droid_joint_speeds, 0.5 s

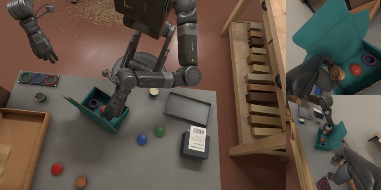R joints 79 58 -59 101 96 -75 -15, 487 -232 217, 0 0 -100, 56 83 0, 26, tips 15 26 124, 23 67 125, 6 68 125, -10 40 66, -21 39 60. L joints 63 30 -55 97 38 -84 45, 571 126 104, 0 0 -100, -99 11 0, 35, tips 16 -19 124, 24 -71 125, 7 -67 125, -10 -43 55, -22 -42 51. Torso joints 282. Base. Camera 776 341 1009, -36 -13 -92, -44 89 4

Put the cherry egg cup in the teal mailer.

[-0.01, 0.00, 0.00, 0.00, 0.00, 0.01, 0.00, 0.73, 0.000, 0.000, 0.000, 0.000, 0.000, 0.000, 0.000, 0.000, 0.000, 0.000, 0.000, 0.000, 0.000, 0.000, 0.000, -0.16, 0.00, -0.10, -0.11, -0.14, 0.24, 0.03, 0.79, 0.000, 0.000, 0.000, 0.000, 0.000, 0.000, 0.000, 0.000, 0.000, 0.000, 0.000, 0.000, 0.000, 0.000, 0.000, 0.003, 0.000, 0.000, 0.000]
